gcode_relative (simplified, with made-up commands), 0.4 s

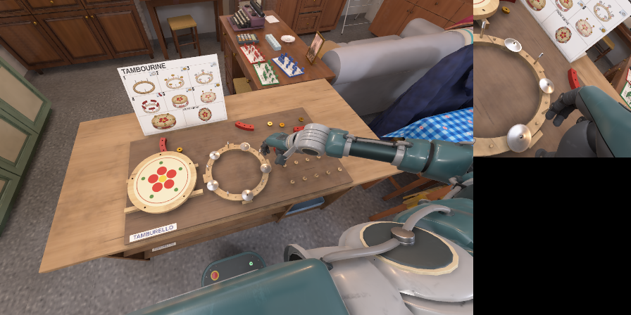R 440 -251 105, 0 0 -100, 92 38 0, 41, tips 15 18 124, 23 75 125, 6 73 125, -10 40 66, -21 39 59. Base. Camera 119 -24 680, 52 -14 -84, -27 -96 0

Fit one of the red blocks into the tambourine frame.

G91 G1 X54.1 Y-67.9 Z-2.7 A0.2 B0.2 C-1.4 S35.0
M100 (thumb) 0.1 0.9 0.0
M100 (index) 0.0 -0.8 0.0
M100 (middle) 0.0 -1.1 -0.3
M100 (ring) 0.0 1.1 0.1
M100 (little) -0.3 1.0 0.0
